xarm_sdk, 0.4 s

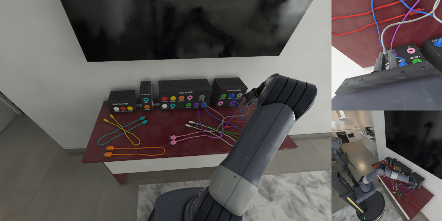R 564 -403 120, 37 1 -93, -1 100 0, 13. Base. Head -6 46. Camera 21 144 676, 69 -7 -72, -10 -100 0
arm.set_servo_cartesian([564.1, -402.8, 120.2, 179.8, 21.8, -179.7])
arm.set_gripper_position(97)
base.move(0.0, 0.0, 0.0)
head.move(-5.7, 45.7)

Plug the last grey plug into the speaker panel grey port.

arm.set_servo_cartesian([599.2, -412.7, 116.7, 180.3, 22.1, -181.9])
arm.set_gripper_position(2)
base.move(0.1, 0.0, 0.0)
